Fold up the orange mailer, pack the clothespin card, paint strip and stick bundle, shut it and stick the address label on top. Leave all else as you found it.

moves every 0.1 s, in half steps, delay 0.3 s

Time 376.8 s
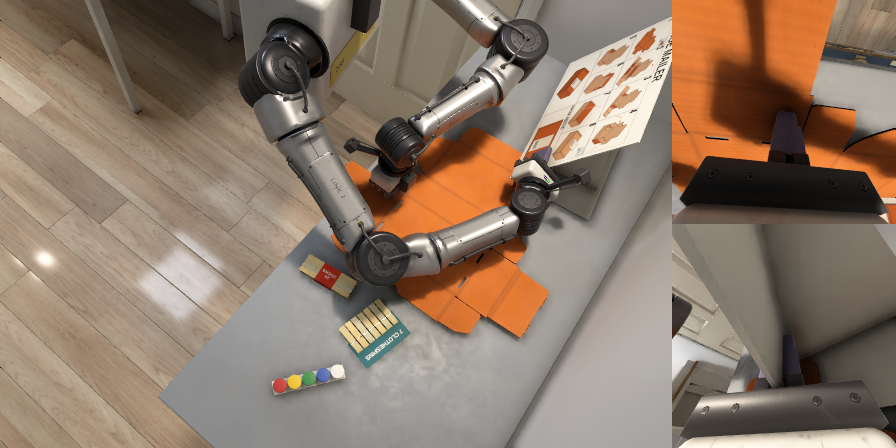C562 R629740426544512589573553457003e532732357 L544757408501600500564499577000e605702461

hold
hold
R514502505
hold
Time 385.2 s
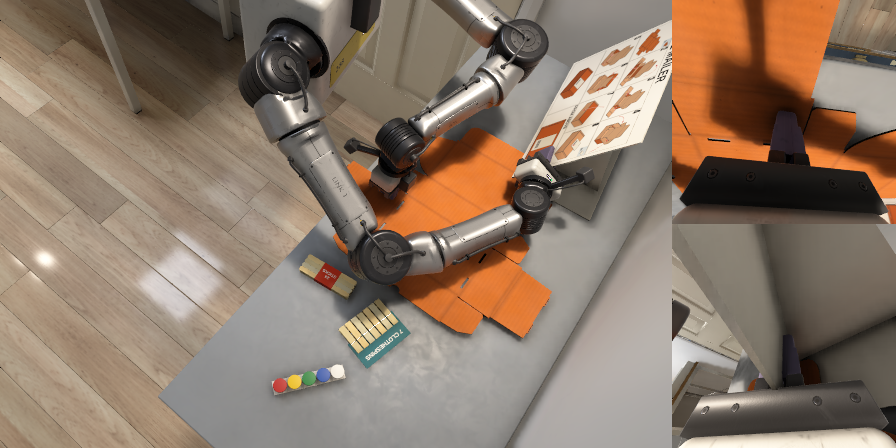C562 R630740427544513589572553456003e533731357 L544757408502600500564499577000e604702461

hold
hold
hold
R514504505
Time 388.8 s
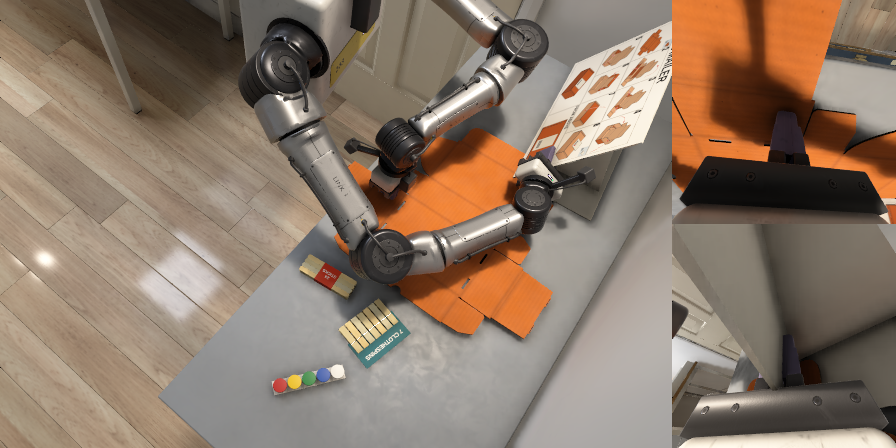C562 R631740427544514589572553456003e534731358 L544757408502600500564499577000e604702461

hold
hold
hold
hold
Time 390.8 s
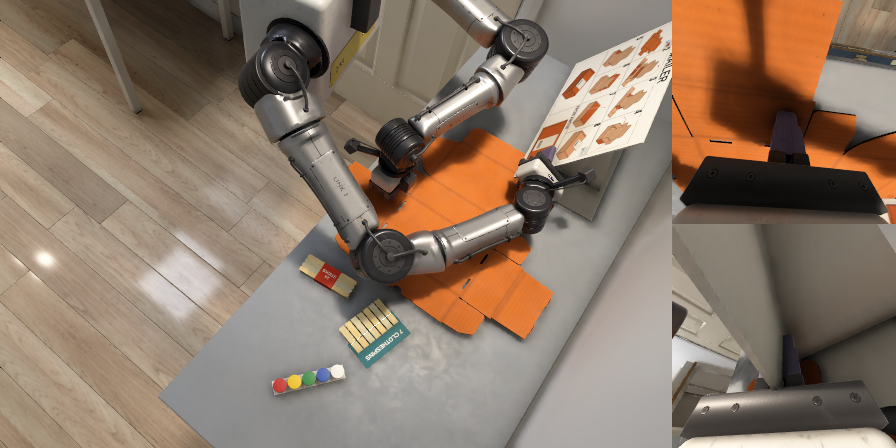C562 R631740427544514589572553456003e534731358 L544757408502600500564499577000e604702461

hold
R513504507
hold
hold
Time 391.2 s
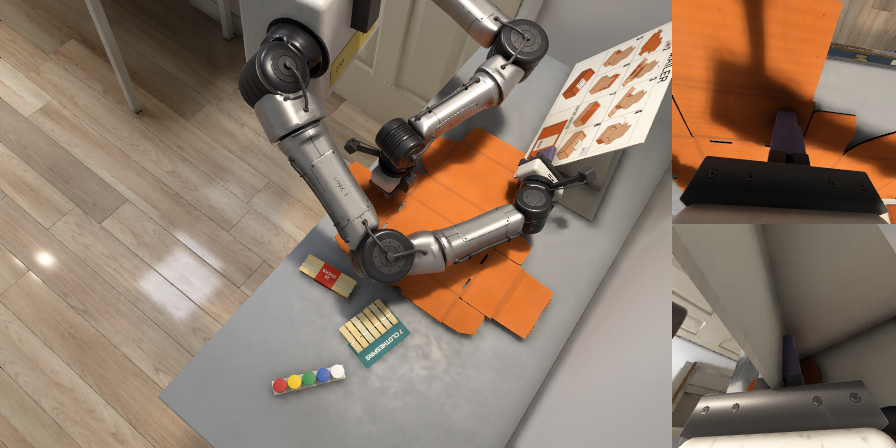C562 R631740427544514589572553456003e534731358 L544757408502600500564499577000e604702461

hold
hold
hold
hold
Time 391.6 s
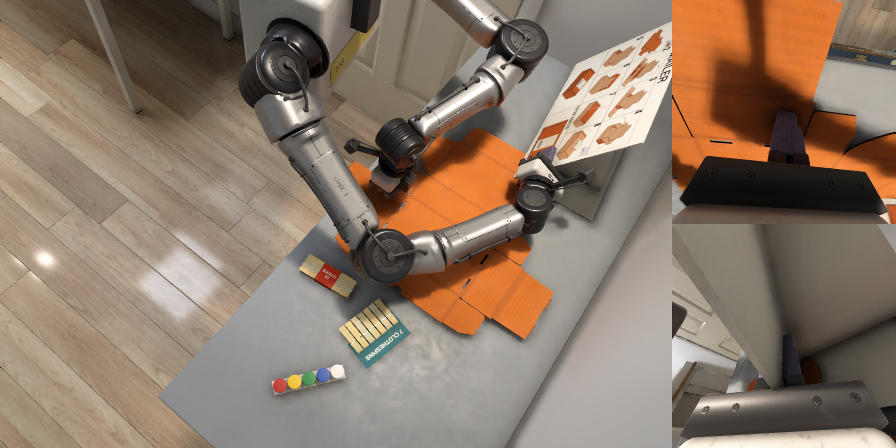C562 R631740427544514589572553456003e534731358 L544757408502600500564499577000e604702461

R514504505
hold
hold
hold
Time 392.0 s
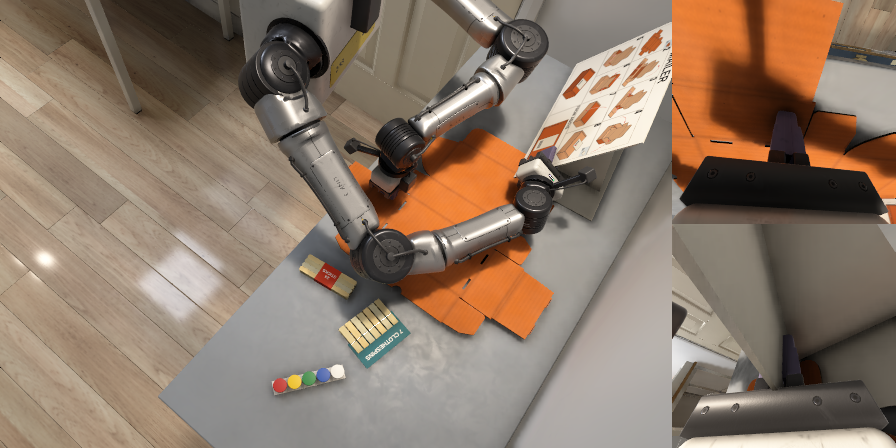C562 R632740427544514589572553456003e534731358 L544757408502600500564499577000e604702461

R513504507
hold
hold
hold
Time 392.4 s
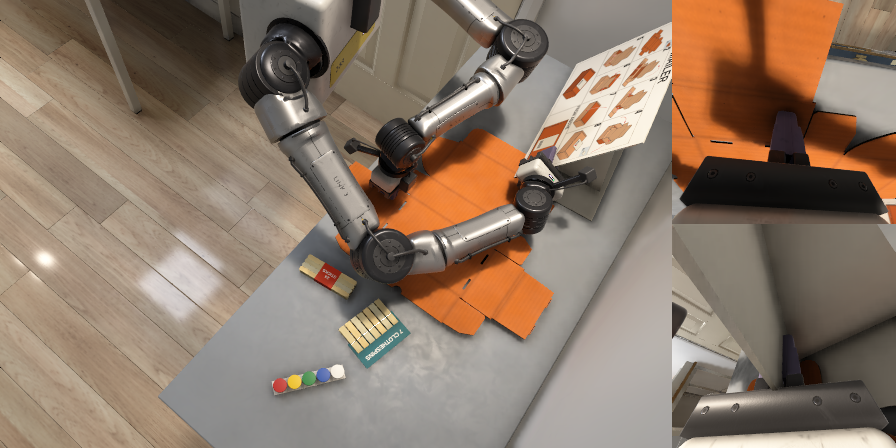C562 R632740427544514589572553456003e534731358 L544757408502600500564499577000e604702461

hold
hold
hold
R513504507
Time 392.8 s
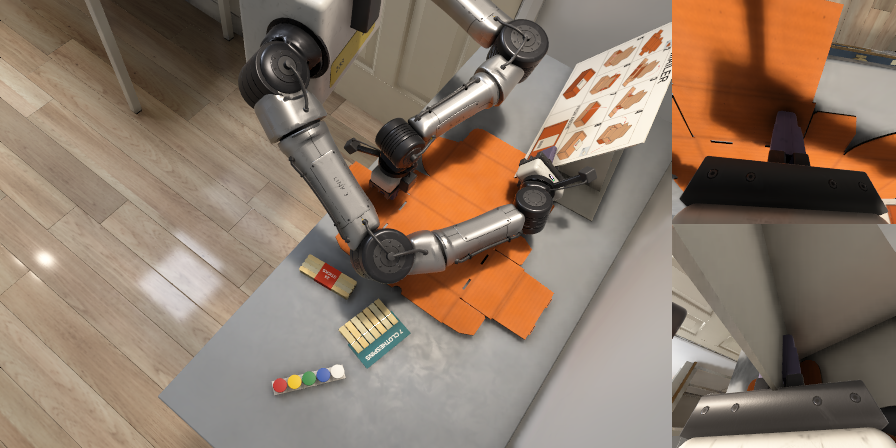C562 R632740427544514589572553456003e534731358 L544757408502600500564499577000e604702461

hold
hold
hold
hold
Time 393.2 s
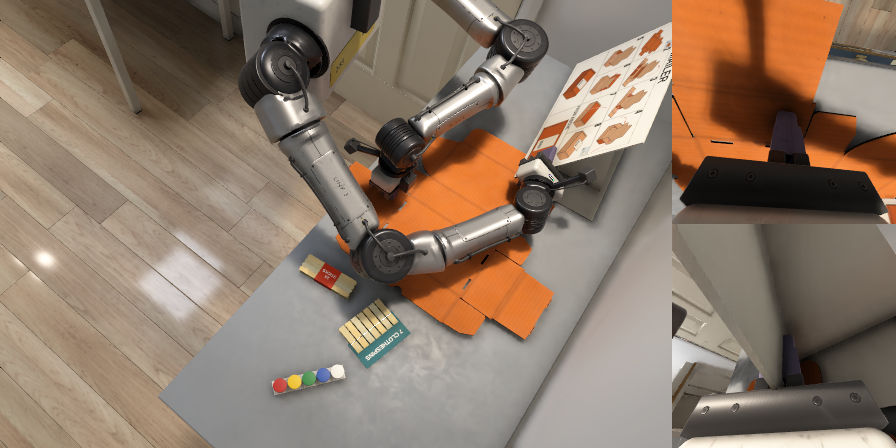C562 R632740427545513588572553455003e534731358 L544757408502600500564499577000e604702461

R513504507
hold
hold
hold
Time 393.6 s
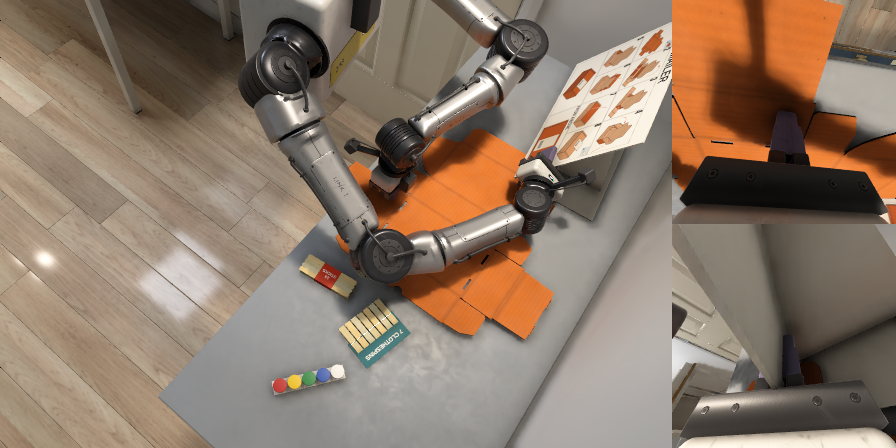C562 R632740427545513588572553455003e534731358 L544757408502600500564499577000e604702461

hold
hold
hold
hold
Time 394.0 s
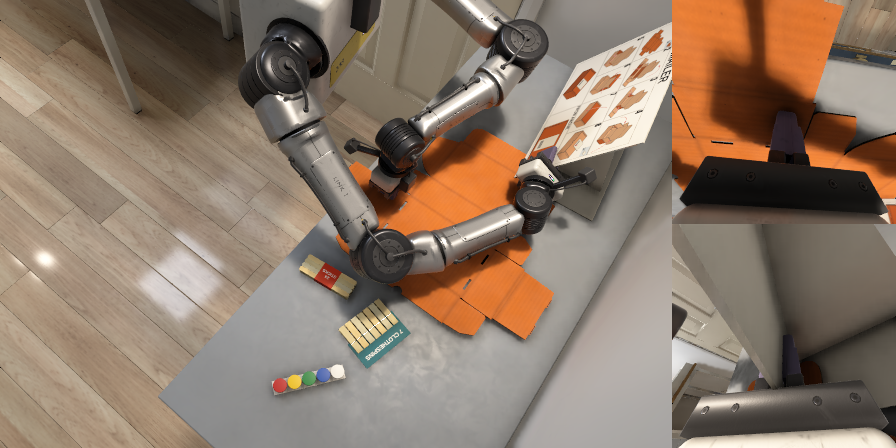C562 R632740427545513588572553455003e534731358 L544757408502600500564499577000e604702461

hold
R513504507
hold
hold
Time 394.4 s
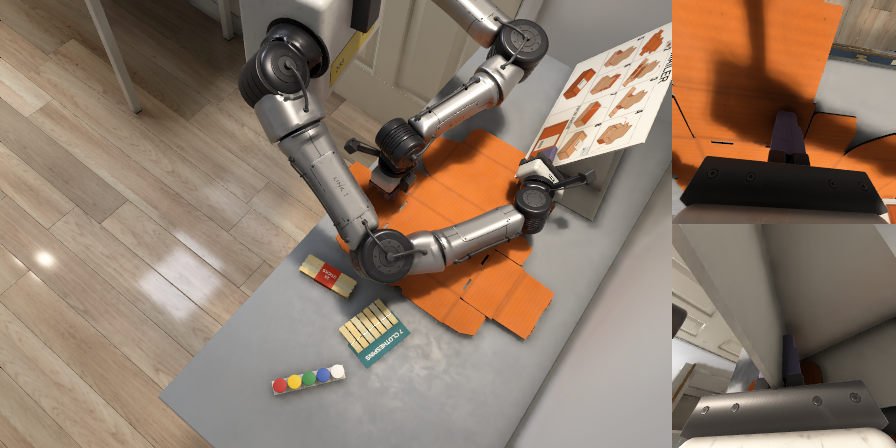C562 R632740427545513588572553455003e534731358 L544757408502600500564499577000e604702461

hold
R513506507
hold
hold
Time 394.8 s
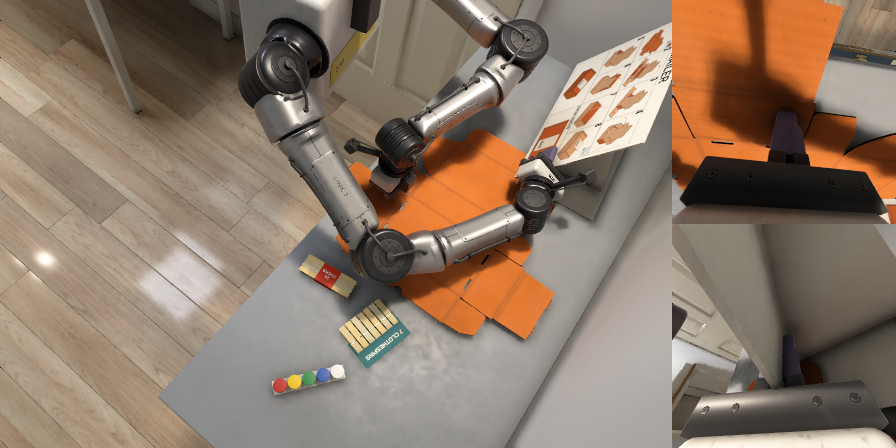C562 R632740427545513588572553455003e534731359 L544757408502600500564499577000e604702461

hold
hold
hold
hold
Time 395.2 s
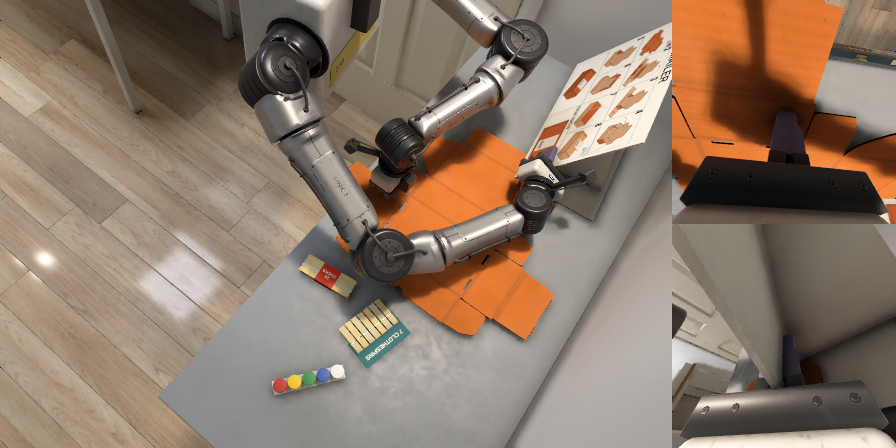C562 R632740427545513588572553455003e534731359 L544757408502600500564499577000e604702461

hold
hold
hold
R513504507
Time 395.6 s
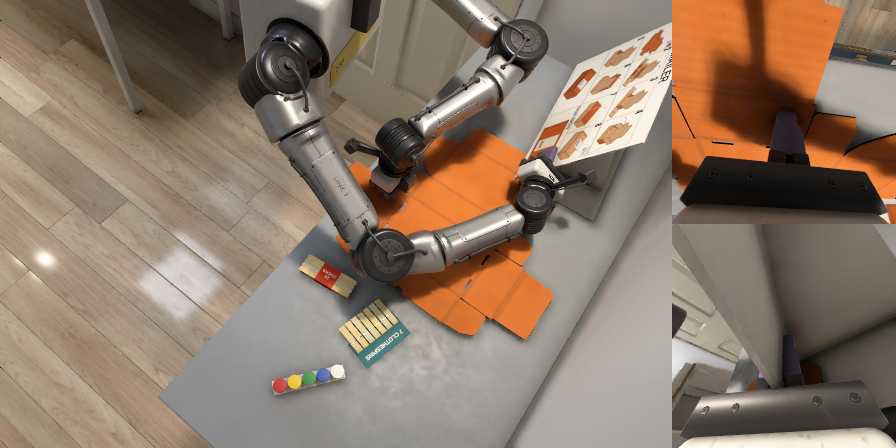C562 R632740427545513588573552455003e534732359 L544757408502600500564499577000e604702461

hold
hold
hold
hold
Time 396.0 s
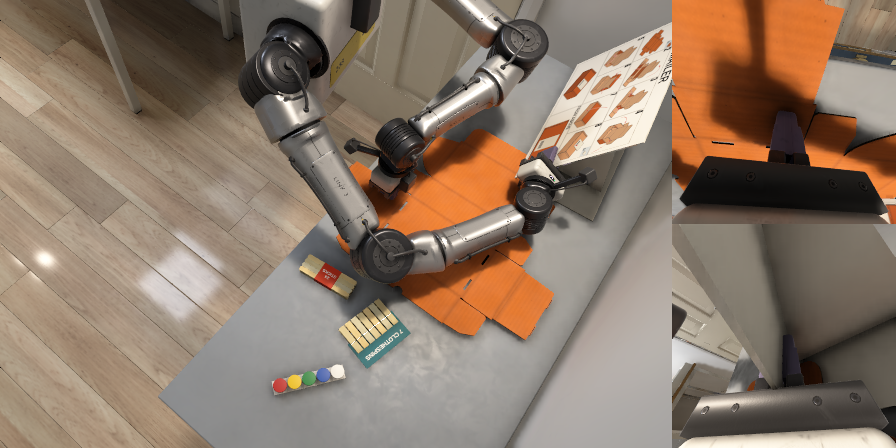C562 R632740427545513588572553455003e534731359 L544757408502600500564499577000e604702461

hold
R513506507
hold
hold
hold
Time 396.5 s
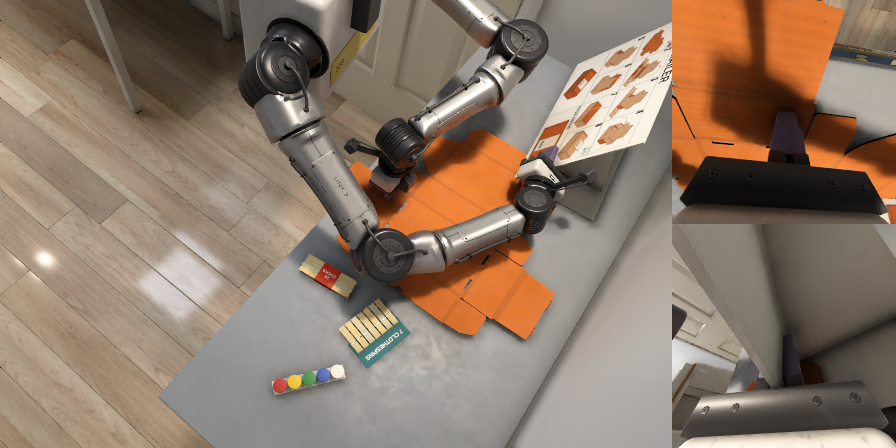C562 R632740427545513588572553455003e535731359 L544757408502600500564499577000e604702461

hold
hold
hold
hold
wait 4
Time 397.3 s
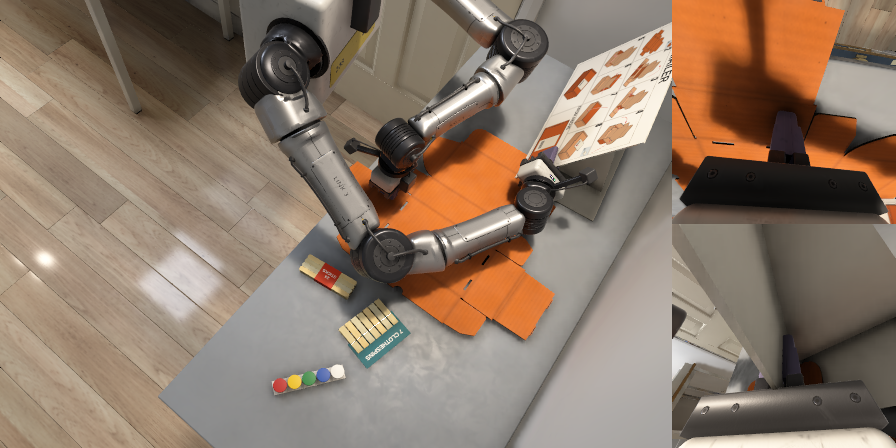C562 R633740427545513588573552455003e535732359 L544757408502600500564499577000e604702461

R513506507
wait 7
R513506507
hold
hold
hold
